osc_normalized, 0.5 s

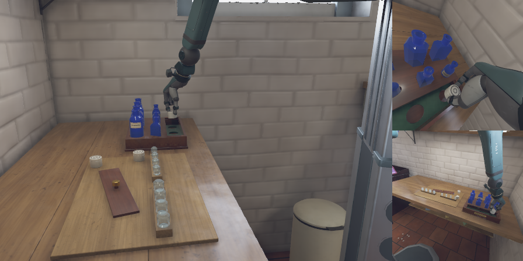R 591 -320 881, -6 12 -99, 78 -61 -12, 16, tips 15 26 125, 15 69 126, 7 44 66. Camera 145 840 1159, 28 -92 -28, -96 -29 0

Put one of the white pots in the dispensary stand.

[0.001, 0.002, -0.078, 0.000, 0.000, 0.000, 0.97, 0.000, 0.000, 0.000, 0.000, 0.000, 0.000, 0.000, 0.000, 0.000]
